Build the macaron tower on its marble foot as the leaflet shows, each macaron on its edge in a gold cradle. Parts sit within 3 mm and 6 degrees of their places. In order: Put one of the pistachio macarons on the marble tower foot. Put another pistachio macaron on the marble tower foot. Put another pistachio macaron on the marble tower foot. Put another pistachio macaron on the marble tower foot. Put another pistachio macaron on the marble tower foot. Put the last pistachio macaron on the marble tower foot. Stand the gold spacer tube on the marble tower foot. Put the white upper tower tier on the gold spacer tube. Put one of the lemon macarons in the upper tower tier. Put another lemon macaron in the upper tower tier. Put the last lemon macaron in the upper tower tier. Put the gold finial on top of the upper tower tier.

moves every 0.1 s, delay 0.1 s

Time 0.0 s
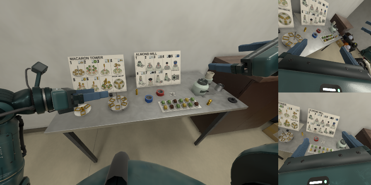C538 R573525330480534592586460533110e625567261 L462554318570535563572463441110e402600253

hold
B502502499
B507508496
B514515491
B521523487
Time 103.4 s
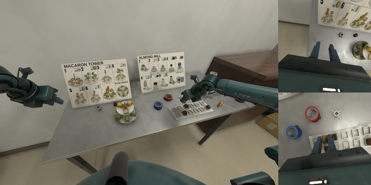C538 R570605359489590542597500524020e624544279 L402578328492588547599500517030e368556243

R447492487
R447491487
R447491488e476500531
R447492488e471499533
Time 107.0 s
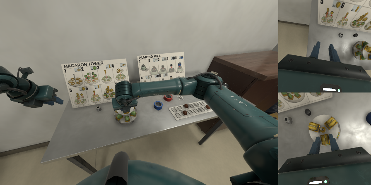C538 R481601339490591540597500524030e561549320 L402578328492588546599500517030e368556243

hold
R501490500
R505482500
R519483503500502500500
R536491506500504500500
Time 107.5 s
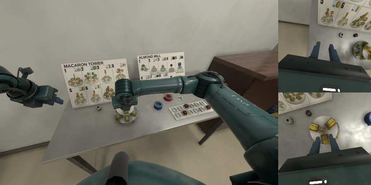C538 R482598339490591540597500524030e562547320 L402578328493588546599500517030e368556243

R549497509501506500500
R555502510501507500500
R556504510500507499500
R557504509500506499500e550498480
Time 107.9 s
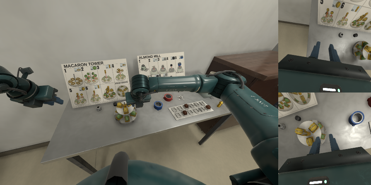C538 R500596342493590542599500516030e578547317 L402578328493588547599499517030e368556243

R557504509500506500500e549496476
R557504509500507500510e547497473
R557505510500507500500e542497471
R557505510501507499500
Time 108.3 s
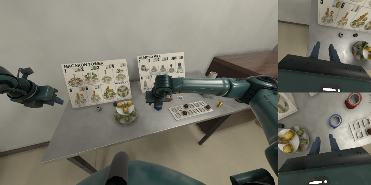C538 R524598345497590543600500507032e598546307 L402579328493588547599499517030e368556243

R557504509501506499500
R556504509500506500500
R557504510500507500500
R557504510500507499500
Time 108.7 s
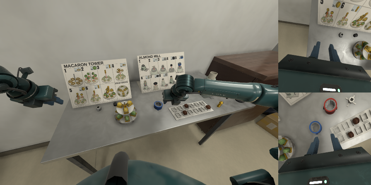C538 R548599349501590543600500498040e614545293 L402578328493588547599499517030e368556243

R557504509501507499500
R557504509501507500500
R557504509501507500500
R557504509500506500500
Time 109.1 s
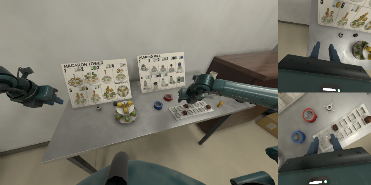C538 R572601353506590544599500488040e624544279 L402578328493588547599499517030e368556243

R556504509500506500500
R557504509501507500500
R557504509501507499500
R557504509500506499500
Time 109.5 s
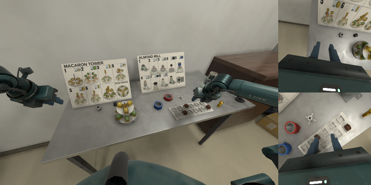C538 R595602356510589544598500479040e628543269 L402578328493588547599500517030e368556243

R556504510500506500500
R556504509501507500500
R556504509501507500500
R554503509501506499500
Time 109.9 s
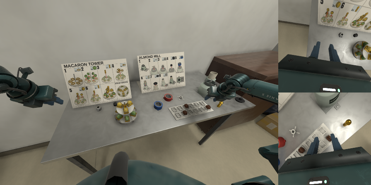C538 R619604360514589543595500469040e629542265 L402578328493588547599500517030e368556243

R546503508500505499500
R538503506500505500500
R527502504
R518501502501502500500e500498503
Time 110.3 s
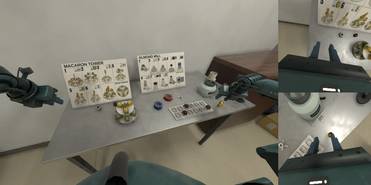C538 R639605363517589542592500462040e629543267 L402578328492588547599500517030e368556243

R508500501e500498502
Re501498501
hold
hold
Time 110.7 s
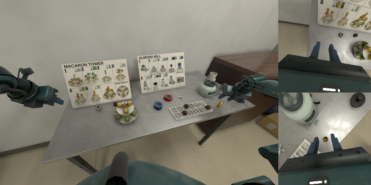C538 R644606364518589543592500460040e629543267 L402579328492588546599500517030e368556243

R500500500
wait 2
R500509500
R499519500499501499500
R499524500
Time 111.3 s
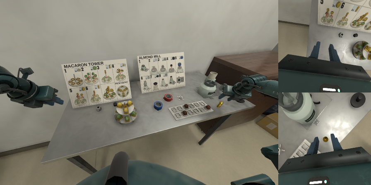C538 R644607364518588543592500460040e629543268 L402579328492588547599500517030e368556243

R500522500
R501518500
R500515500
R500508500
